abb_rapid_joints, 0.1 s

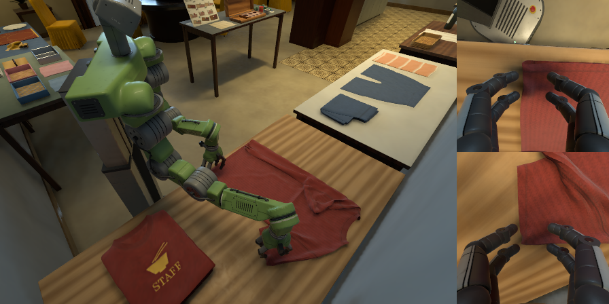R joints 44 7 67 34 51 -136 12, 438 -540 853, 0 0 -100, 100 -9 0, 45, tips 19 -30 147, 18 30 147, -18 30 147, -18 -30 147. L joints -53 -33 84 61 58 -146 -36, 294 -93 841, 0 0 -100, 85 53 0, 42, tips 18 29 147, 18 -29 147, -18 -29 147, -18 30 147. Torso joints 647. Base. Camera 226 -817 1694, 14 69 -71, 98 -21 -2
T_ROB_R: MoveAbsJ [43.7,6.5,66.6,33.8,50.9,-135.9,12.1], vmax, fine, tool0;
T_ROB_R: g_MoveTo 44.7;
T_ROB_R: Set_thumb [18.5,-30.3,146.7];
T_ROB_R: Set_index [18.4,30.4,146.7];
T_ROB_R: Set_middle [-18.4,30.4,146.6];
T_ROB_R: Set_ring [-18.4,-30.2,146.5];
T_ROB_L: MoveAbsJ [-53.5,-33.0,83.9,60.8,58.4,-145.5,-35.9], vmax, fine, tool0;
T_ROB_L: g_MoveTo 41.8;
T_ROB_L: Set_thumb [18.2,28.6,147.0];
T_ROB_L: Set_index [18.4,-29.2,146.7];
T_ROB_L: Set_middle [-18.4,-29.3,146.7];
T_ROB_L: Set_ring [-18.4,29.5,146.8];
Set_torso [646.7];
Set_base [0.0,0.0,0.0];

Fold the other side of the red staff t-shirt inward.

T_ROB_R: MoveAbsJ [44.1,6.5,63.7,36.0,49.9,-134.4,11.7], vmax, fine, tool0;
T_ROB_R: g_MoveTo 43.5;
T_ROB_R: Set_thumb [18.5,-29.7,146.7];
T_ROB_R: Set_index [18.4,29.7,146.7];
T_ROB_R: Set_middle [-18.4,29.6,146.7];
T_ROB_R: Set_ring [-18.4,-29.9,146.5];
T_ROB_L: MoveAbsJ [-53.6,-34.2,83.8,60.8,56.1,-142.6,-38.1], vmax, fine, tool0;
T_ROB_L: g_MoveTo 41.1;
T_ROB_L: Set_thumb [18.2,29.0,147.0];
T_ROB_L: Set_index [18.4,-28.6,146.8];
T_ROB_L: Set_middle [-18.4,-28.7,146.7];
Set_torso [644.8];
Set_base [0.2,0.1,0.0];
